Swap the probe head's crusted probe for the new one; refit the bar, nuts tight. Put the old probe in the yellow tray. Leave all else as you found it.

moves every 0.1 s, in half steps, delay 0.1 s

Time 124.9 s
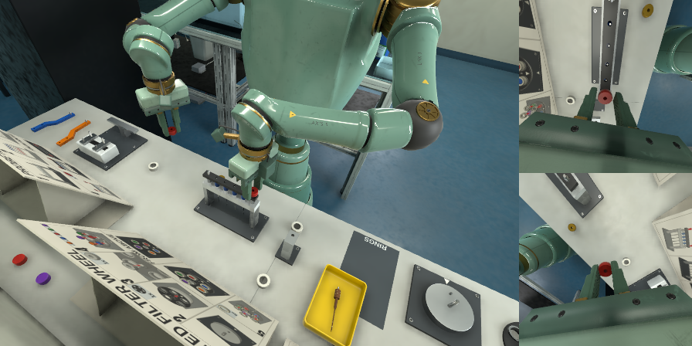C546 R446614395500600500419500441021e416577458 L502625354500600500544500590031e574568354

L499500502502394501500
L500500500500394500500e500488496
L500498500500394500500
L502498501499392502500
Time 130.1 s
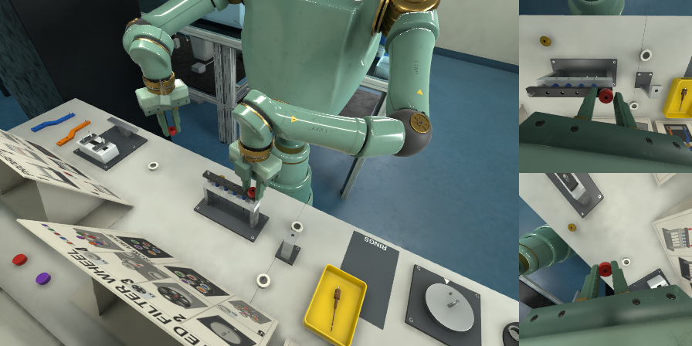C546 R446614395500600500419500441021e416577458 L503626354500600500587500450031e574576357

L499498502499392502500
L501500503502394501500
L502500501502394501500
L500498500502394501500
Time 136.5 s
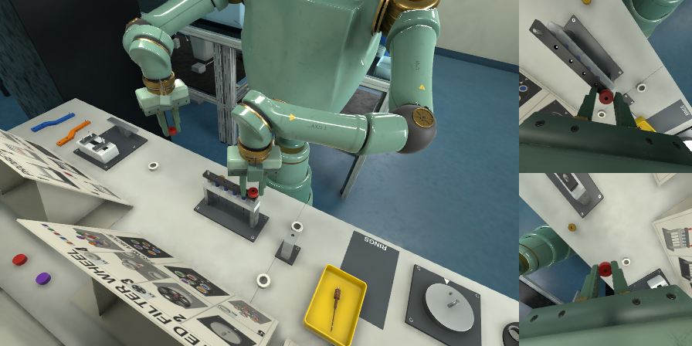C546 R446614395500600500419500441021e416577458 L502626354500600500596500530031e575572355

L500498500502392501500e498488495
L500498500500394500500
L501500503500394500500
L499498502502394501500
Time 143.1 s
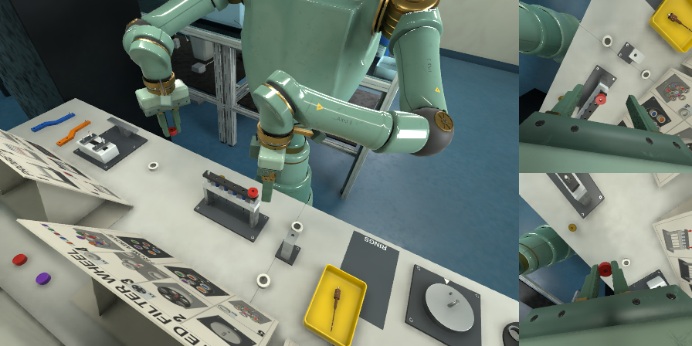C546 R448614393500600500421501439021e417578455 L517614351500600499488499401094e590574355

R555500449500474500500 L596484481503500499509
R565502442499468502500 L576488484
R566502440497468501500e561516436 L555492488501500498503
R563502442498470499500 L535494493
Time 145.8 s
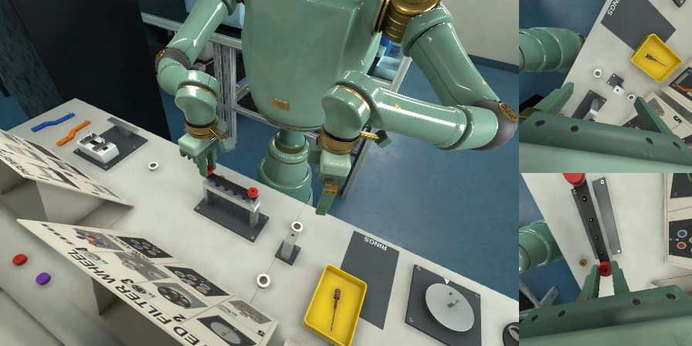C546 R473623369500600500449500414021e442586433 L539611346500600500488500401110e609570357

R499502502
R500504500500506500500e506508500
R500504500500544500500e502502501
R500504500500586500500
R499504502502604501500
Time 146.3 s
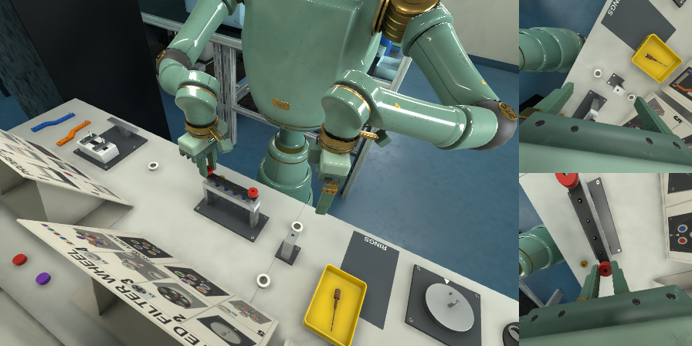C546 R473623369500600500431500428021e442586433 L539611346500600500487500401110e609570357

R499504502502608501500
R500504500502608501500e492490499
R500504500502610501500
R500504500502610501500
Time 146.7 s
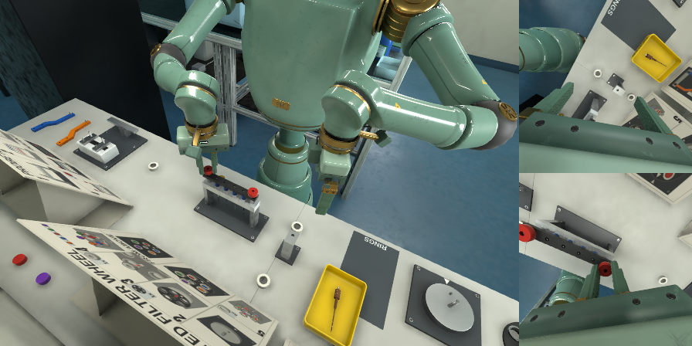C546 R473623369500600500400500501021e439583432 L539611346500600500488500401110e609570357

R500504500502608501500
R502504501502608501500
R502504501500608500500e494492500
R502504501502608501500
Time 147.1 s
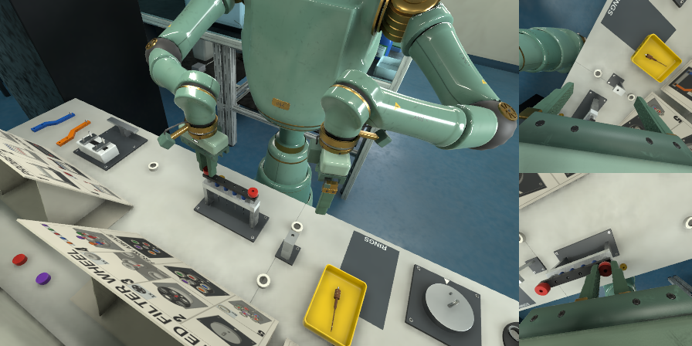C546 R473623369500600500433500574021e437579432 L539611346500600500488500401110e609570357

R502504501502608501500
R502504501500608500500
R502504501500608500500
R502504501502608501500e495490496
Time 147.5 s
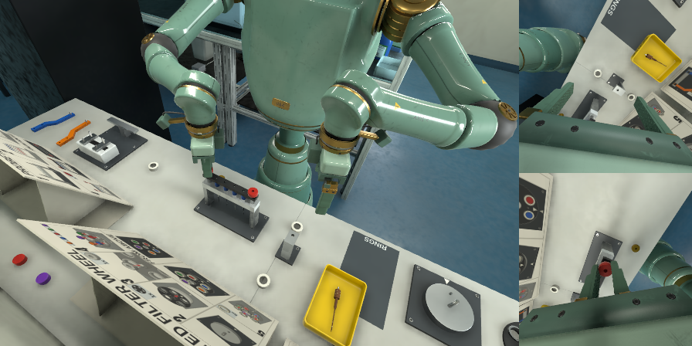C546 R473623369500600499508501600021e435575431 L539611346500600500488500401110e609570357

R502504501502608501500
R502504501500608500500
R502504501500610500500
R502504501500608500500
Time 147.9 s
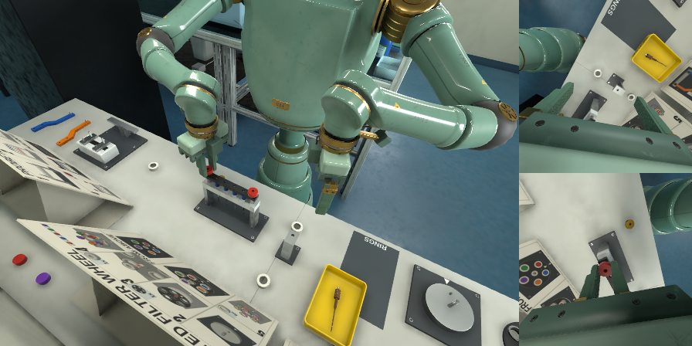C546 R473623369500600499578501563021e433572430 L539611346500600500488500401110e609570357

R502504501501608498500
R502504501501608498500e499490497
R503504499502608501500
R503504499500608500500
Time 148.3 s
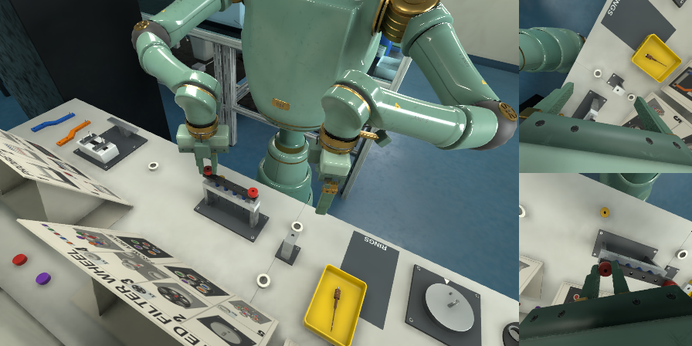C546 R473624369499600499599500486021e433568429 L539611346500600500488500401110e609570357

R503504499500608500500
R502504501501608498500
R502504501500608500500
R502504501500608500500e500490496
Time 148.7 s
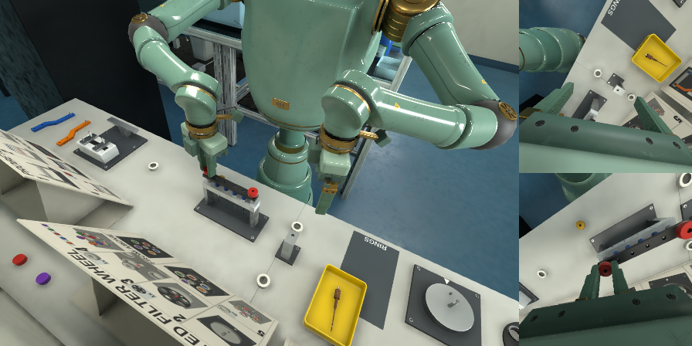C546 R473624369499600500557500418021e432564428 L539611346500600500488500401110e609570357

R503504499501592498515
R503504499501518498510
R502504501500438500500
R499500502500400500500
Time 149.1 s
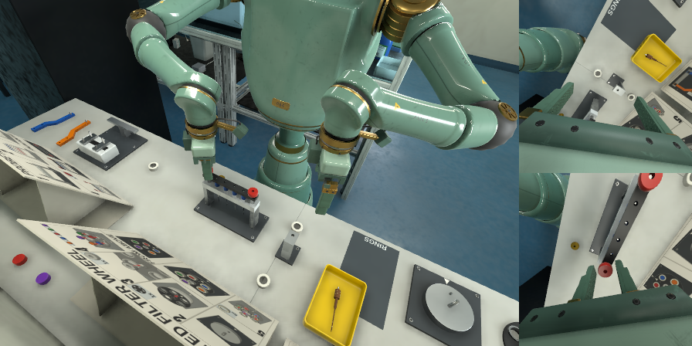C546 R473624369500600500526500403031e432564428 L539611346500600500488500401110e609570357

R499498502498392499500
R499498502498392499500
R500498500500394500500e505522504
R500500500500394500500
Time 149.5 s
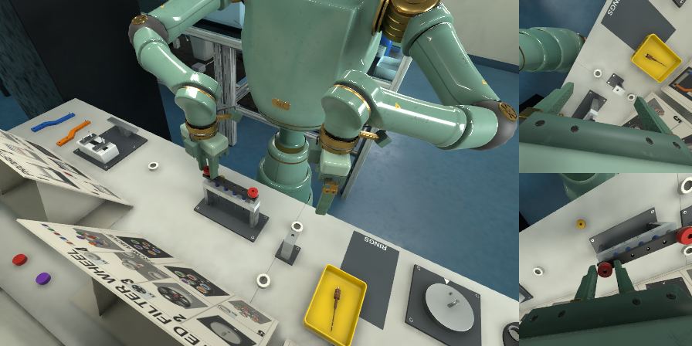C546 R473624369500600500588500453031e432568429 L539611346500600500488500401110e609570357

R500500500500394500500
R499498502500394500500
R501498503498394499500
R502500501498392499500
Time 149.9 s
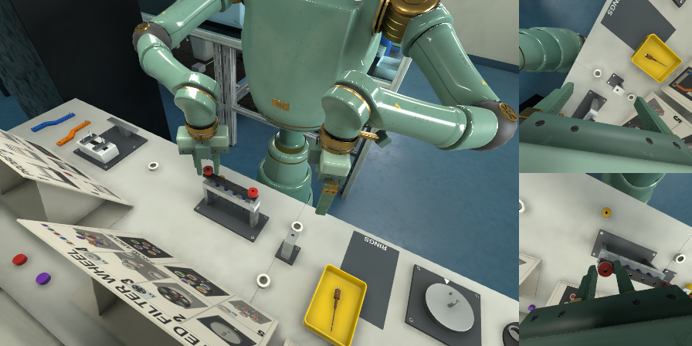C546 R473624369500600500595500532031e433572430 L539611346500600500488500401110e609570357

R500500500500392500500e509520504
R502500501500392500500
R501500503500394500500
R499500502498394499500
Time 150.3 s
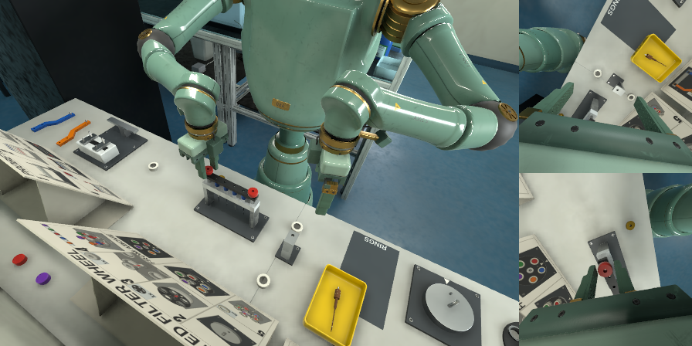C546 R473624369501600500541500591031e435575431 L539611346500600500488500401110e609570357

R499498502498394499500e508518506
R499498502499394502500
R500498500499394502500
R502500501498394499500
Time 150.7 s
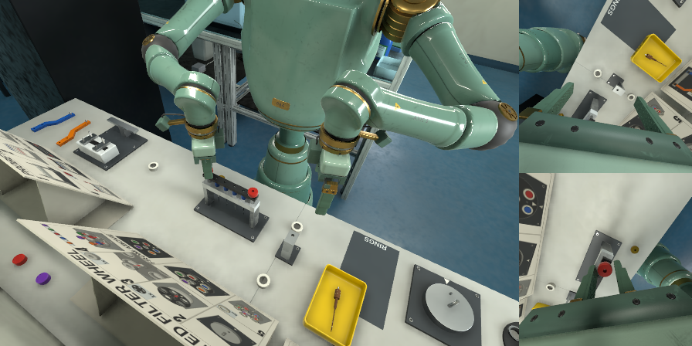C546 R473624369500600500462500593031e437578431 L539611346500600500488500401110e609570357

R501500503499392497500e511522505
R499498502500394500500
R499500502500394500500
R500500500498392499500
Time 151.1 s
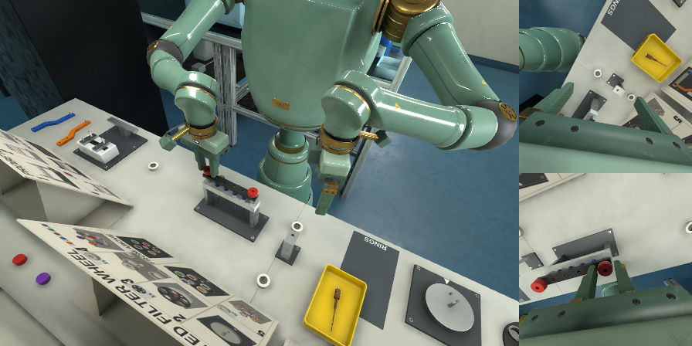C546 R473624369500600500407500536031e439582432 L539611346500600500488500401110e609570357

R502500501498394499500e514518503
R501498503500394500500
R499498502500394500500
R500500500500394500500e514518503
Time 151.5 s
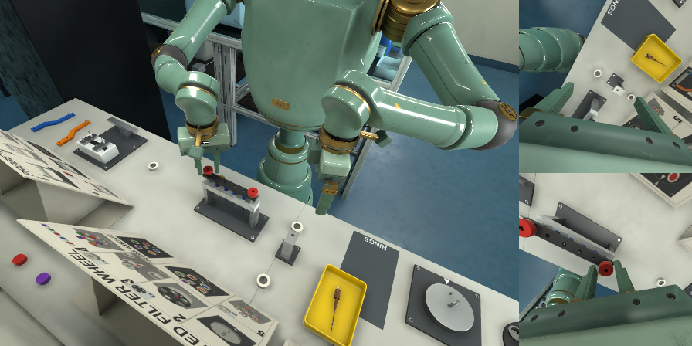C546 R473623369500600501410500456031e441585433 L539611346500600500488500401110e609570357

R500500500498400499500
R500500500500438500500
R499498502500480500500
hold
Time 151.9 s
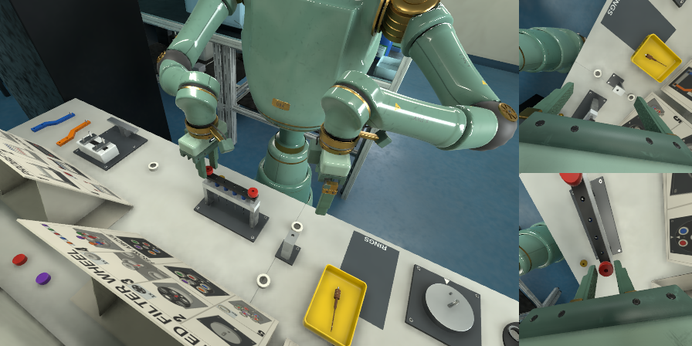C546 R473624369500600500449500414031e443587433 L539611346500600500488500401110e609570357

hold
R500500500500546500469
R500500500500592500500
R500498500500606500500e488486497
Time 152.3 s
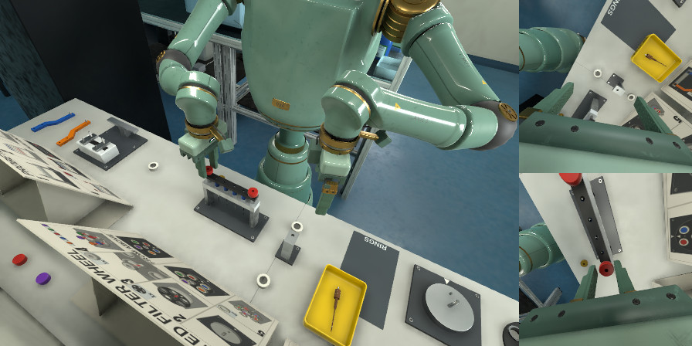C546 R473624369500600500430500428021e442586433 L539611346500600500488500401110e609570357

R504498502500608500500
R502498501502608501500
R502498501502606501500e491486496
R502498501500606500500
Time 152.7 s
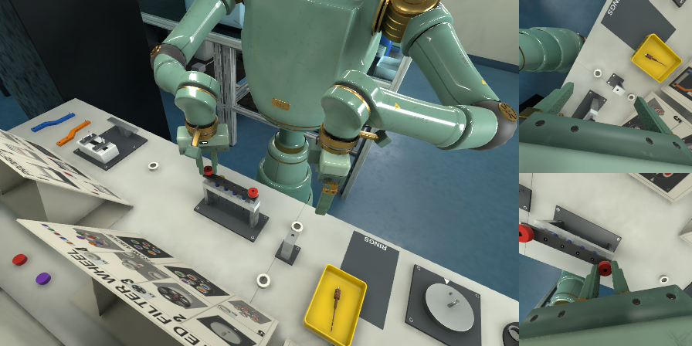C546 R473624369500600500400500502021e439583432 L539611346500600500488500401110e609570357

R502498501500608500500
R500498500502608501500
R500498500502606501500e493486497
R500498500501606503500
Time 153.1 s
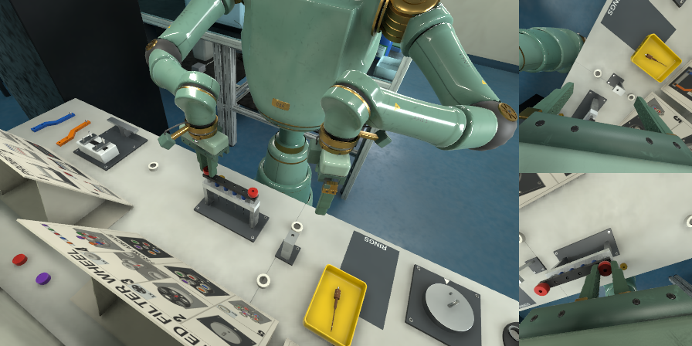C546 R474624369501600500433501574021e437580432 L539611346500600500488500401110e609570357

R499498502501606503500
R499498502502606501500
R499498502502608501500
R499498502502608501500e494486498
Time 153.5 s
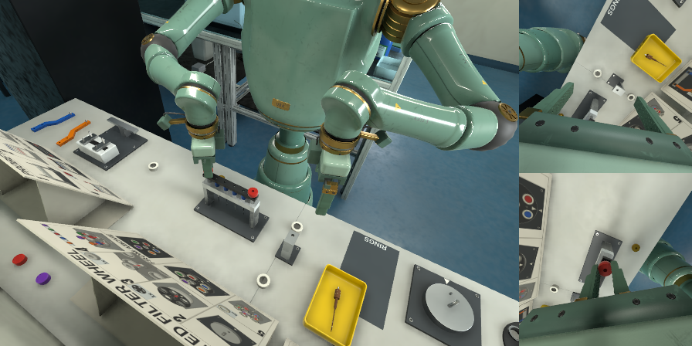C546 R474624369500600499508501600021e435576431 L539611346500600500488500401110e609570357

R498498504502606501500
R498498504502608501500
R500498504502606501500
R500498504502606501500
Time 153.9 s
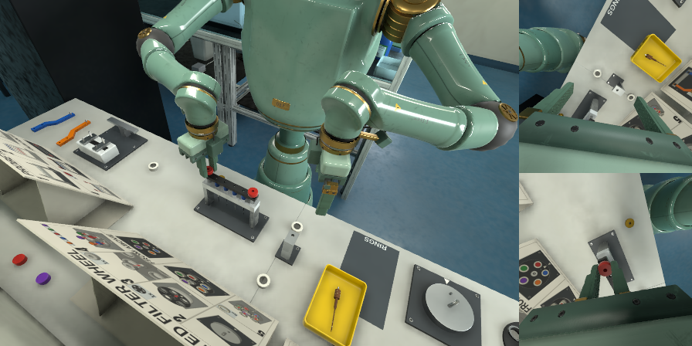C546 R473624369500600499579501562021e433572430 L539611346500600500488500401110e609570357

R500498504503606499500
R500498504503606499500e497488497
R502498505503606499500
R502498505503606499500
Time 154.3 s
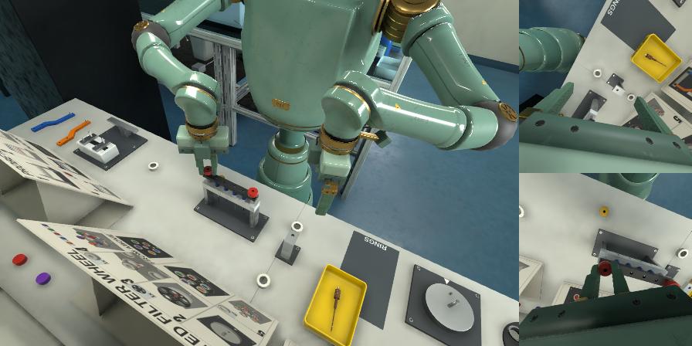C546 R473624369500600499599500485021e432569430 L539611346500600500488500401110e609570357

R502498505503606499500
R504498506503608499500
R505498504503606499500
R505498504503606499500
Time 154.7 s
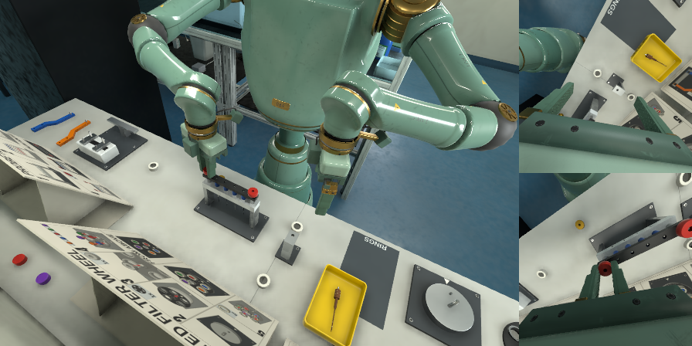C546 R473624369499600499557500418021e431564429 L539611346500600500488500401110e608570357

R505498504501592498514e500490496
R505498504501516498510
R501498503500436500500
R499500502500400500500
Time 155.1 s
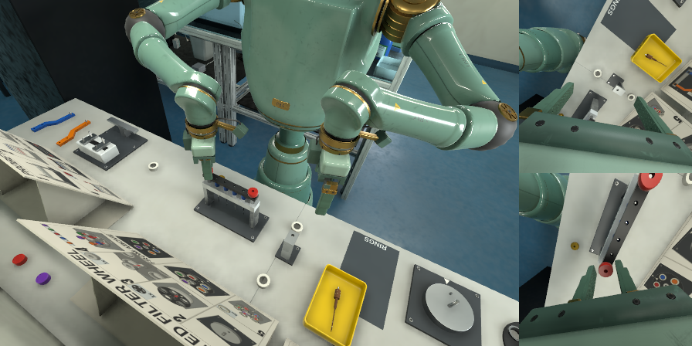C546 R473624369500600500526500404031e431564429 L539611346500600500488500401110e609570357

R500500500500394500500
R500500500500394500500
R502498501500392500500e507524505
R501500503500392500500
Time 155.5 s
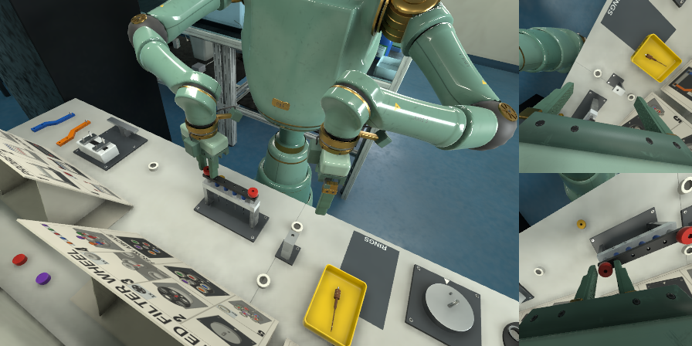C546 R473624369500600500588500452031e432568430 L539611346500600500488500401110e609570357

R500500500500394500500
R500500500500394500500
R500500500498394499500
R501500503498392499500
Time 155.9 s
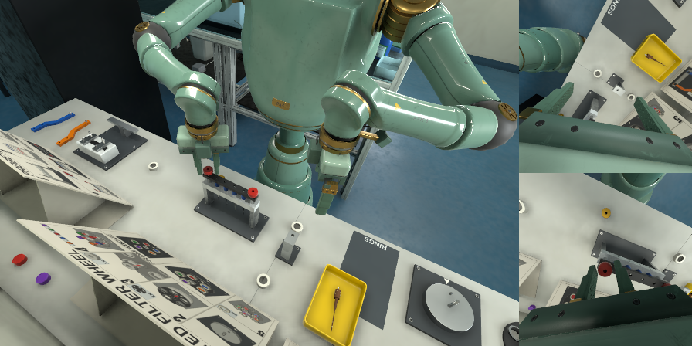C546 R473624369500600500595500531031e433571430 L539611346500600500488500401110e609570357

R501498503500392500500e507520503
R502500501500394500500
R500500500500394500500
R499500502498394499500
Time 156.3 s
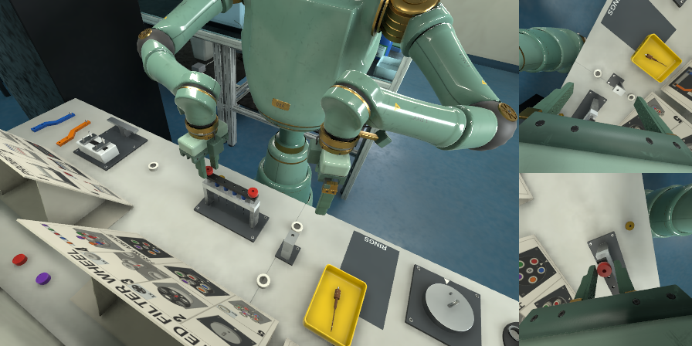C546 R474624369501600500542500591031e435575431 L539611346500600500488500401110e609570357

R499500502498394499500
R499498502497392501500e509518504
R500498500500392500500
R500500500500394500500
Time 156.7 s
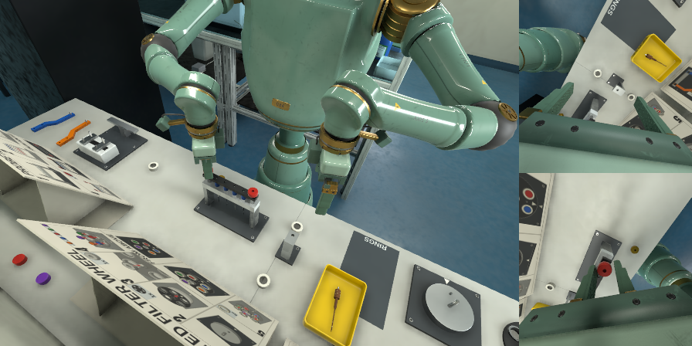C546 R473624369500600500462500592031e437579432 L539611346500600500488500401110e609570357

R502500501498394499500
R500500500498394499500e513520505
R499500502500394500500
R501500503500394500500
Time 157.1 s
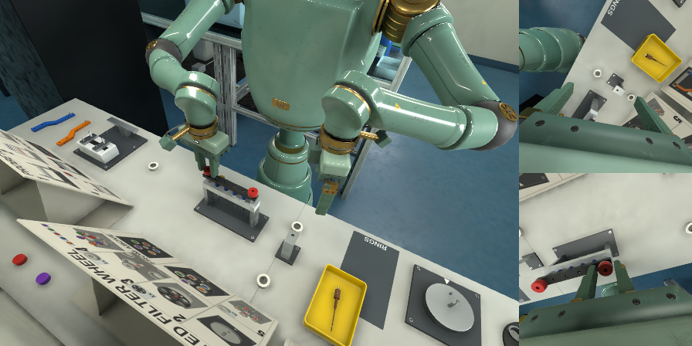C546 R473624369500600500406500535031e439582432 L539611346500600500488500401110e609570357

R502500501498394499500
R500500500498392499500e514520503
R500498500500394500500
R499500502500394500500
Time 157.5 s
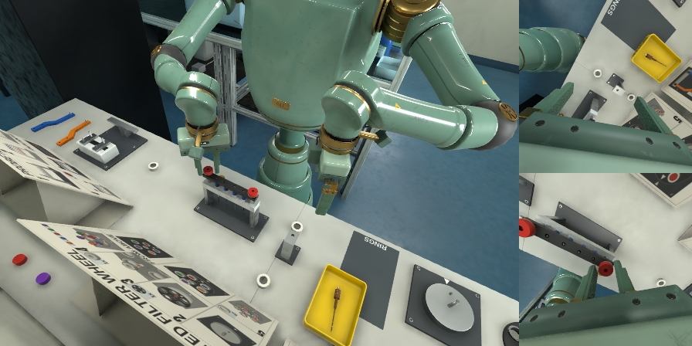C546 R473624369500600500410500456031e442585433 L539611346500600500488500401110e608570357

R499500502500400500500e514516503
R502500501500440500500
R502498501500478500500
hold
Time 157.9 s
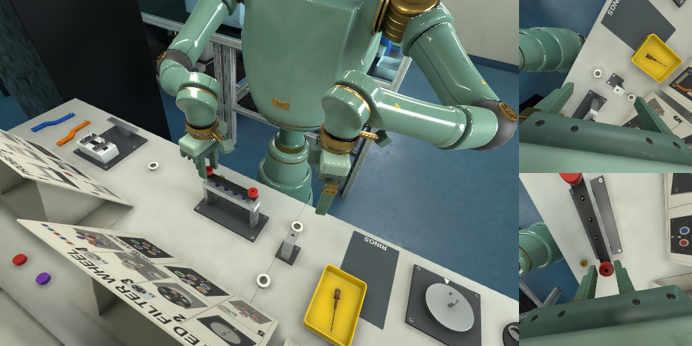C546 R474624369500600500449500414031e444588433 L539611346500600500488500401110e609570357

hold
R499500502500546500469
R500500500500592500500
R500498500500608500500
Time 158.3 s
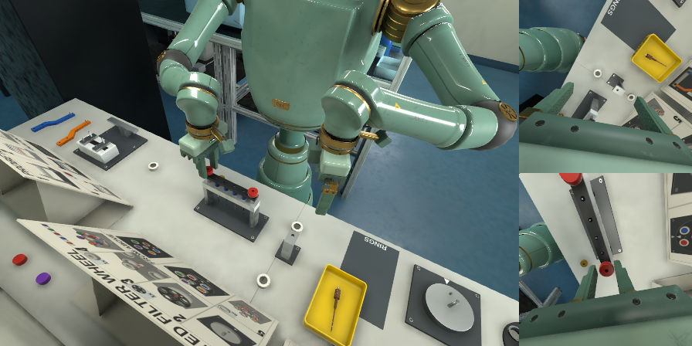C546 R473624369500600500430500428021e442586433 L539611346500600500488500401110e609570357

R504498502500606500500e490488498
R502498501500606500500
R502498501500608500500
R502498501500608500500
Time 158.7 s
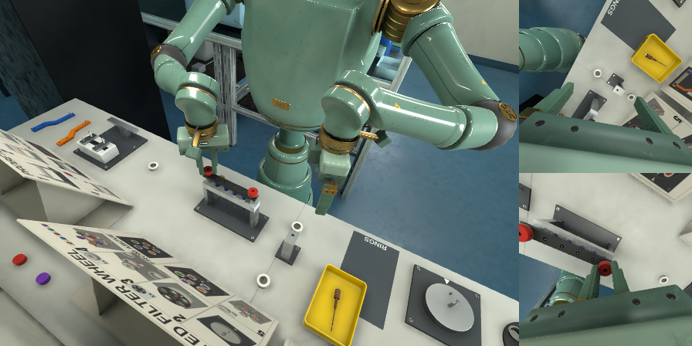C546 R473624369500600500400500502021e439583432 L539611346500600500488500401110e609570357

R502498501500606500500e493488497
R500498500502606501500
R500498500502606501500
R500498500501608503500
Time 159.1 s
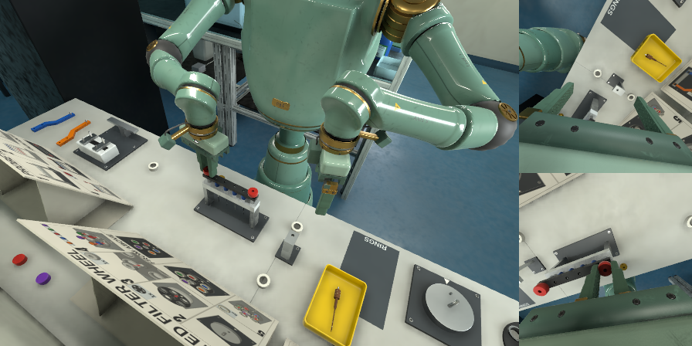C546 R474624369501600500433500574021e437579432 L539611346500600500488500401110e609570357

R499498502501606503500
R499498502502606501500e493488497
R499498502502608501500
R499498502502606501500
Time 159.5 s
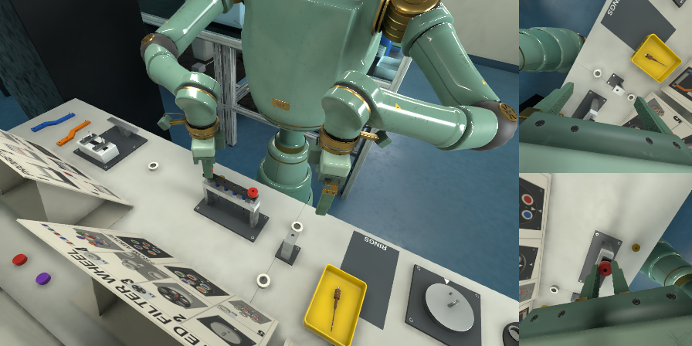C546 R474624369500600499508500600021e435576431 L539611346500600500488500401110e609570357

R498498504502608501500
R498498504502606501500
R498498504502606501500e496488498
R500498504502606501500
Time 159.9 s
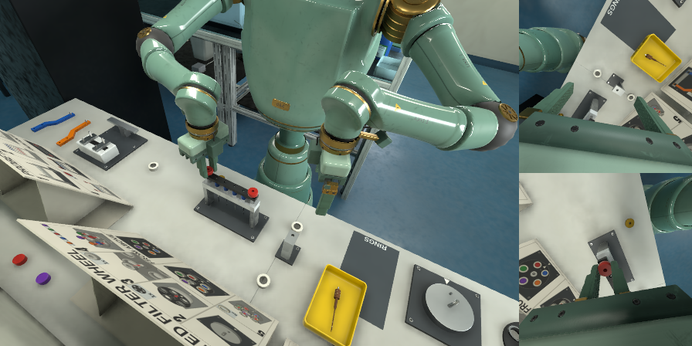C546 R473624369500600499578500562021e434573431 L539611346500600500488500401110e609570357

R500498504502608501500
R500498504502608501500
R502498505502608501500
R502498505503606499500
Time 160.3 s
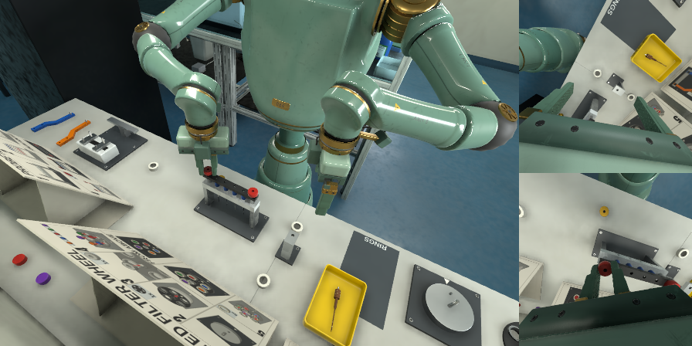C546 R473624369500600499599500485021e432569430 L539611346500600500488500401110e609570357

R502498505503606499500
R504498506502606501500e497486497
R505498504502608501500
R505498504503608499500
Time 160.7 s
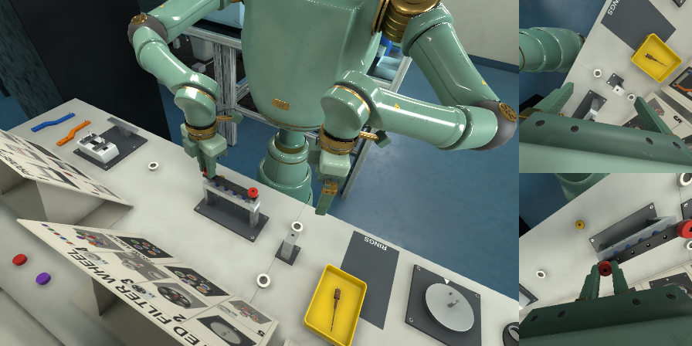C546 R473624369499600499557500418021e432565429 L539611346500600500488500401110e608570357

R505498504501592498515
R505498504501516498510
R504498502500434500500
R502500501500398500500
